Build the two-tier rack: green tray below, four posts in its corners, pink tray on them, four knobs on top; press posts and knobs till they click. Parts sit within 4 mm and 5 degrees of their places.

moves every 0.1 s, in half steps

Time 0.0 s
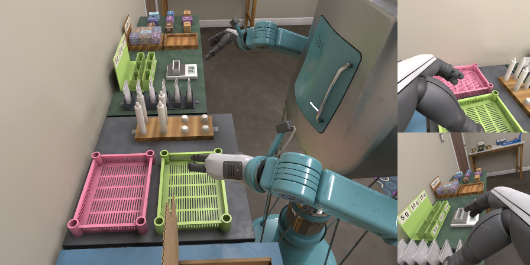C543 R506608475419557510513500599096t515488623i521606624m504606625e609604462 L508617353496567574600501504096t515512623i521394624m504394625e602609305

hold
R494502496502496498500t500506501i500494501m500494500 L503500490
R485504489504490496500t500511501i500489501m500488500 L510500471
R477508481506482494500t500511501i500488501m500488500 L521500449
R470510476505474492500t500512500i500488500m500488500 L527500428
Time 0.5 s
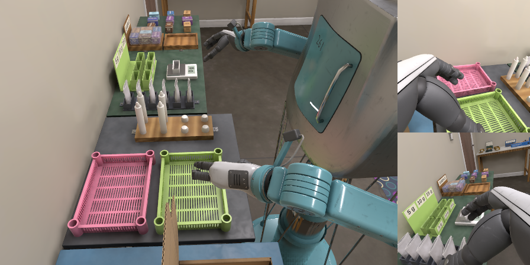C543 R503610472420560505503497600080t515499624i521594626m504595625e608605464 L511617346496567574600501504096t515512623i521394624m504394625e605607301

R466510474507470490500t500512500i500489500m500488500 L532500412
R464510474509466487500t500512500i500489500m500488500e473490546 L536500403e548462443
R464510476511466485500t500513500i500489500m500488500e471486552 L536500403e547460451
R467510478509464485500t500512500i500488500m500488500 L534500410e541462459
R469510478509464487500t500510500i500494500m500493500 L527500426
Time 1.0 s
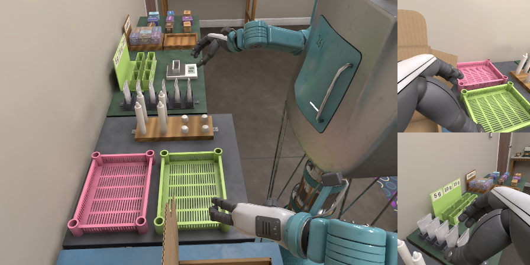C543 R494613465429569487473490596045t515517624i521577626m504577625e601602475 L520617322496567574600501504096t515512623i521394624m504394625e616598287

R471510480509464487500t501514498i500490499m500495499 L520502445
R471508480509466487500t500499500i500497500m500498500 L512502467
R469508480509466485500t500499500m500499500
R469510480509464485500t501517496i500487497m500492499
R469510480509464487500t500501500i500501500m500498500e457470547
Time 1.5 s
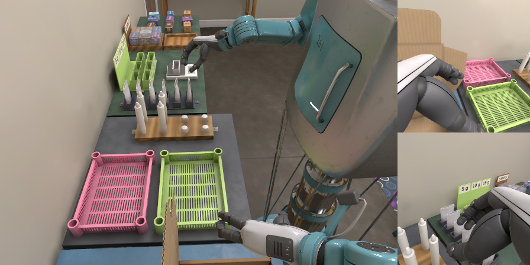C543 R487616459444579473443487581025t516528623i521566624m504571625e592597486 L522617316496567574600501504096t515512623i521394624m504394625e619595284

R471510480509464487500t501512498i500493498m500495499
R471508480511466487500t499490502i500508502m500503501
R471508478509466487500i500504501
R469510478509464487500
R469512478509464485500i500502500m500501500
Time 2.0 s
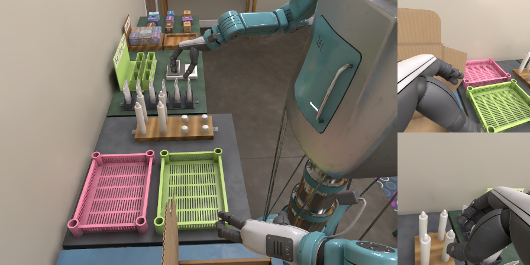C543 R480619453464587466419489558035t515522624i521572626m504572626e580590495 L522617316496567574600501504096t515512623i521394624m504394625e619595284

R467512478509464485500
R466512476509466487500
R466512474509466487500
R462514472509466487500
R460518471509464487500
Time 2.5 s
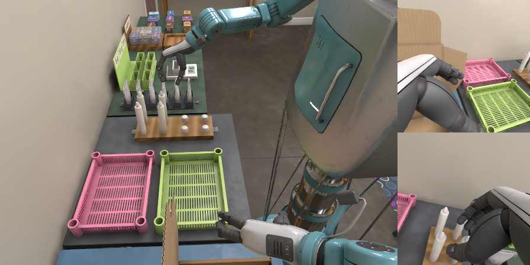C543 R471622447485593466405496529036t515521624i521572625m504572625e565585496 L522617316496568574600501504096t515512623i521394624m504394625e619595284

R456524465509470489500
R451530461507478491500
R460536465504486496500
R472536476
R487528489500500500500
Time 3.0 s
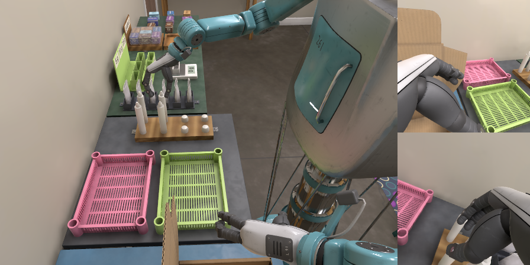C543 R462631439495595468401500515036t515521624i521572625m504572625e552587488 L522617316496567574600501504096t515512623i521394624m504394625e619595284

hold
hold
R500502500
R500514506
R503530512
